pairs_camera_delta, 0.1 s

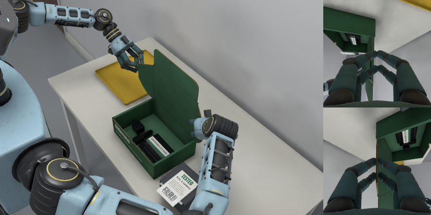R 125 60 1077, -12 1 99, -98 13 -12, 0, tips 19 -7 131, 19 7 131, -19 8 130, -19 -6 130. L -92 -156 1300, 60 79 13, 62 -56 55, 0, tips 19 6 131, 19 -7 130, -19 -4 129, -19 8 131. Base. Camera 1020, 1 -70 -72

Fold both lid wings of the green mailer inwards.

R: position x=-12 y=+0 z=+0 rotation rx=+0.9 ry=+7.7 rz=+7.9 thumb thumb_x=+0 thumb_y=+10 thumb_z=-5 index index_x=+0 index_y=-15 index_z=-7 middle middle_x=+0 middle_y=-15 middle_z=-7 ring ring_x=+0 ring_y=+14 ring_z=-7 | L: position x=-5 y=+11 z=-11 rotation rx=-0.1 ry=+0.1 rz=+0.2 thumb thumb_x=+0 thumb_y=-2 thumb_z=-1 index index_x=+0 index_y=+4 index_z=-2 middle middle_x=+0 middle_y=+1 middle_z=+0 ring ring_x=+0 ring_y=-5 ring_z=-2 | base forward=+0 left=+0 turn_left=+0.0
